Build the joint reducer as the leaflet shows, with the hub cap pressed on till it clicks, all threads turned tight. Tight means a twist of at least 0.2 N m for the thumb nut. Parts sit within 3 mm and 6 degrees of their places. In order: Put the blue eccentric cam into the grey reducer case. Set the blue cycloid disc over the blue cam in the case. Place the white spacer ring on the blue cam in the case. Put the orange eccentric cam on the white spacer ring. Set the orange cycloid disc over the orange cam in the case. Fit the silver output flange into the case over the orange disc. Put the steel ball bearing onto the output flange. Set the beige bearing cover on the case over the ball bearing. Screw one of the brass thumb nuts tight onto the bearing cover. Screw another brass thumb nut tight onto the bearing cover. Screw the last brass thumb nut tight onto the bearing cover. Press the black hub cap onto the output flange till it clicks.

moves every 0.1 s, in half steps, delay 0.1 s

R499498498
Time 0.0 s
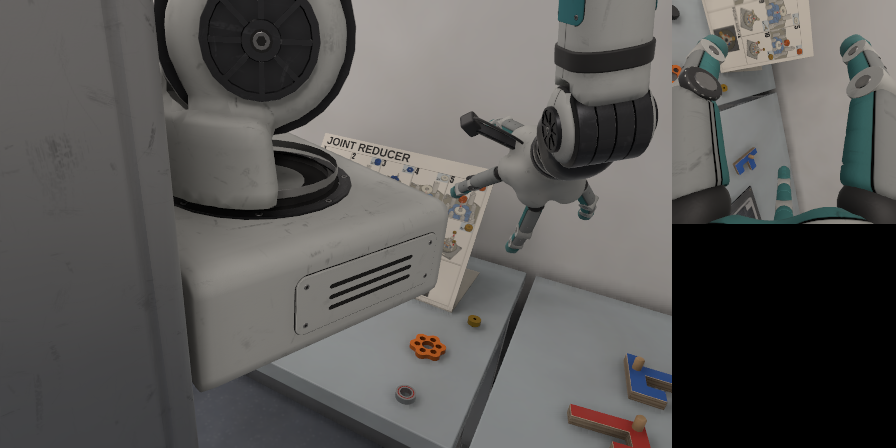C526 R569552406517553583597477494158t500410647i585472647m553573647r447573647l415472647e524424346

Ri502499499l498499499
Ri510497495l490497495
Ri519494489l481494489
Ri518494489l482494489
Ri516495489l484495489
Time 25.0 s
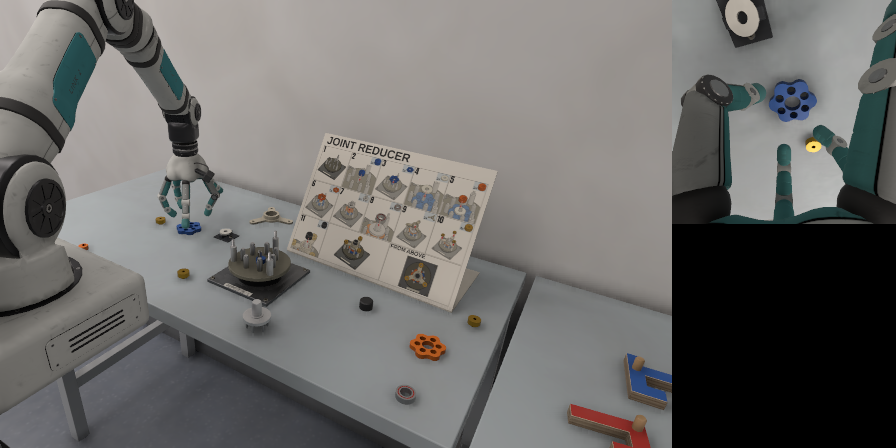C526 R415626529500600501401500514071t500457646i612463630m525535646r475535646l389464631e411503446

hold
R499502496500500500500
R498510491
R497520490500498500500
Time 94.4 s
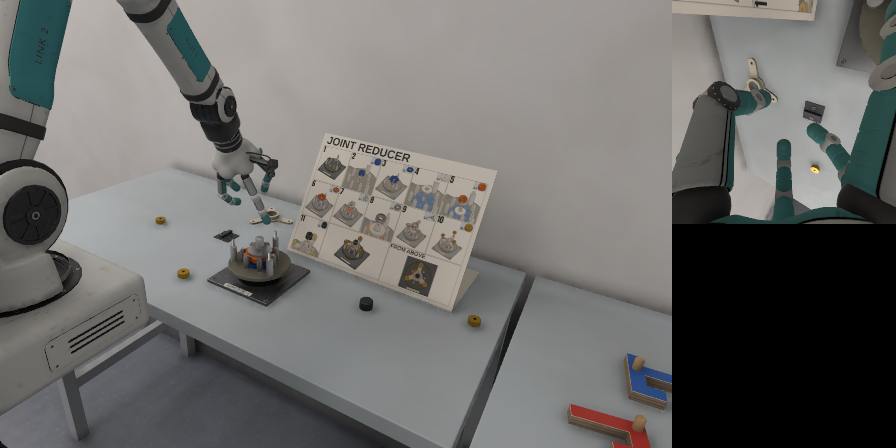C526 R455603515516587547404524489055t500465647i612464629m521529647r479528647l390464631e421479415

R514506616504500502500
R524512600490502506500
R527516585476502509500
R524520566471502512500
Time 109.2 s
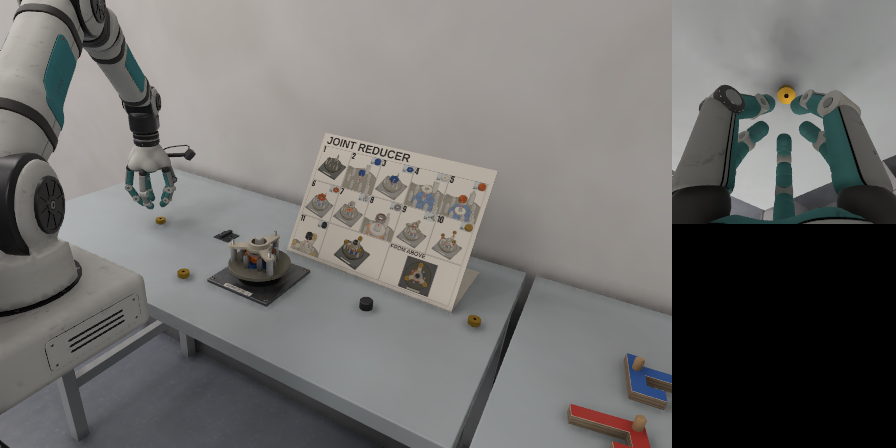C526 R390622533500600501440501420036t500470646i522493646m514520646r486519646l477492646e400505447

Rt500504499i496502498m497496498r503496498l505502498
R500498497t500514494i482506490m489484490r511485490l519506490
Rt500501500i502500500m501501500r499502500l499500500
Rt500501500i499500500m500499500r501500500l501500500
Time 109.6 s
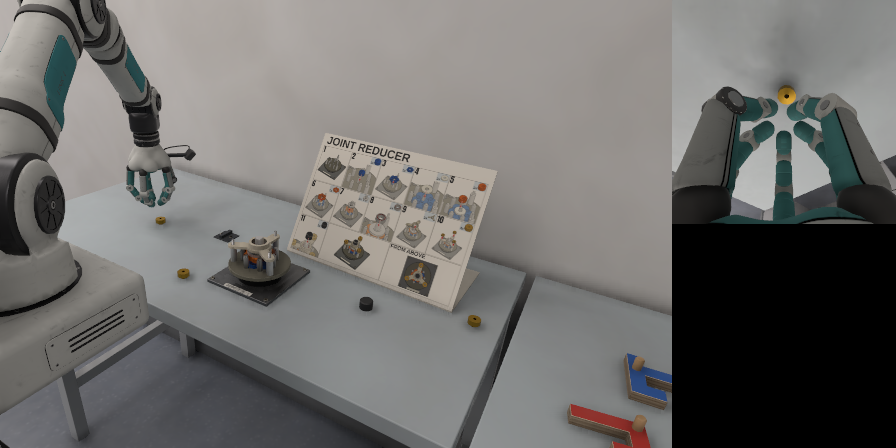C526 R390622533500600500440500420022t500478644i516495643m510514643r490514642l484495642e400505447

Rt500494504i512496506m507510506r493510506l488496506
R500496497i507498503l493498503
Rm503505502
hold
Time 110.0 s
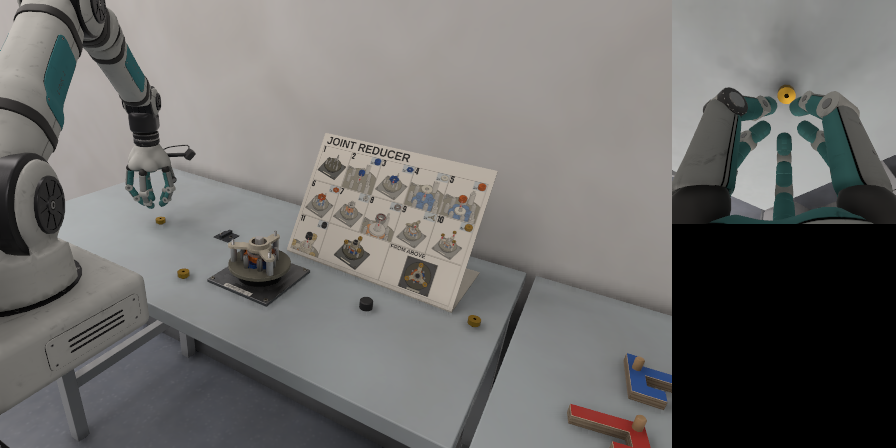C526 R390622533500600500440500420035t500474647i524492646m515520647r485520647l476492646e400505447

R500498497
hold
R503504497
R506516498
R509528498500502500500
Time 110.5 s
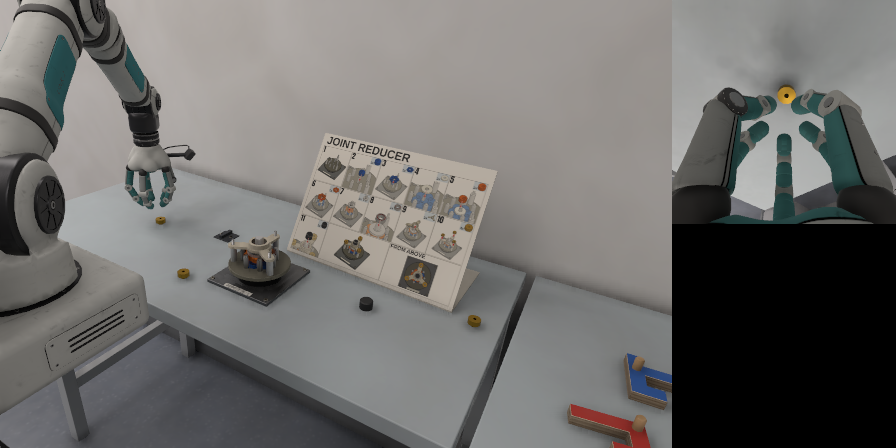C526 R391624533500600500440500420037t500473647i525492647m515521646r485521647l476492646e400506447

R512538498
R510540497
R507532496
R503522497
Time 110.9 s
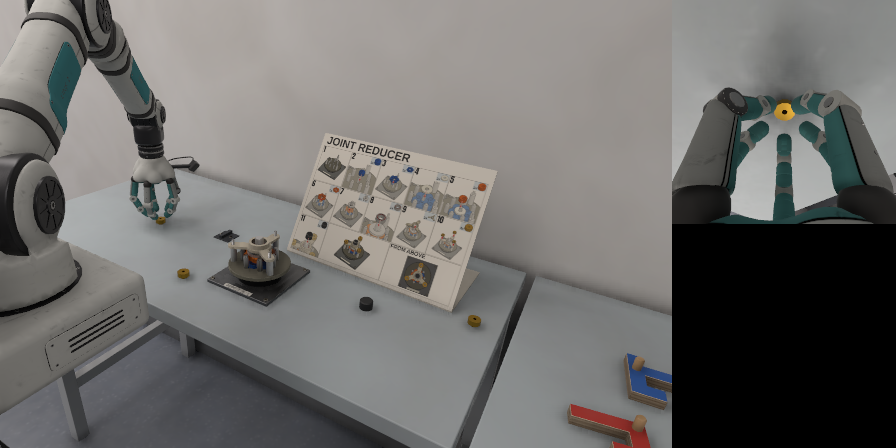C526 R393633533500600500439500421037t500473647i525492647m515521646r485521647l475492646e400510450

R500516497
R500512497
hold
hold
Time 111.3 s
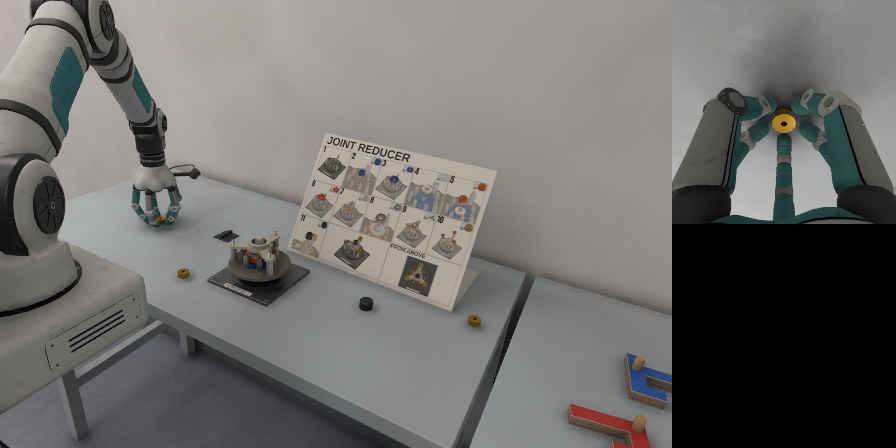C526 R393636533500600500439500421037t500473647i525492647m515521646r485521647l475492646e400512451

Rt500502500i499500500m500499500r501498500l501500500
Rt500505500i495501500m498496500r503496500l504501500
Rt500505500r503495500
Rt500506500i495502500m497496500r503495500l505502500
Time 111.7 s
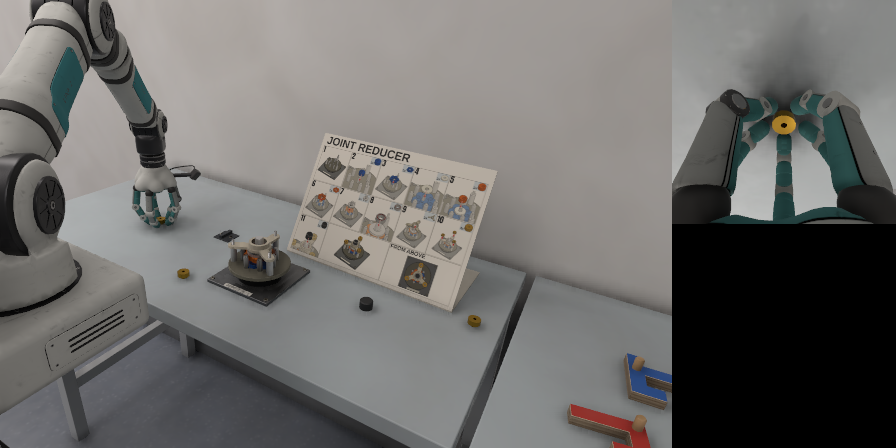C526 R393636533500600500439500421030t500477647i522493647m514519647r487518647l478493647e400512451

Rt500505500i495502500m497496500r503496500l505502500
Rt500502499i497501499m498498499r502497499l503501499
Rt500506497i491503495m494493496r506492495l509503496
Rt500511494i485505491m491488492r510487491l514504492
